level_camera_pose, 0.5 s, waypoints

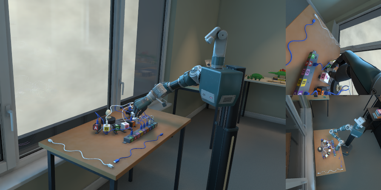R -2 552 1515, -31 88 36, -79 -2 -61, 1, tips 15 33 125, 16 55 126, 6 45 63, -10 43 56, -22 42 51. Base. Camera 714, 2 26 96, 100 -7 0
R499638629469588536421498439001t500500500i500500500m500500500r500500500l500500500 B500500500

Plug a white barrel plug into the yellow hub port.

R504658642455568558420498440000t502523492i504478490l501499500
